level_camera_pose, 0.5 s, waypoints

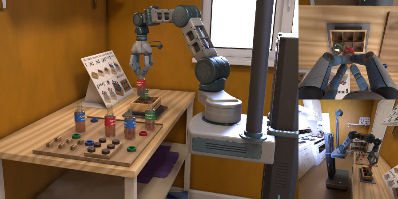R -35 319 1828, 0 100 -1, -88 0 -48, 16, tips 0 -15 157, 18 0 157, 0 20 157, -17 0 157. Base. Camera 1331, 0 25 97, 100 -1 0
R491580707500600499412500452016t500500500i500500500m500500500r500500500 B500500500

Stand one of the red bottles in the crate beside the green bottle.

R491581707500600500412500452001t500511495i482500491m500483491r518500490
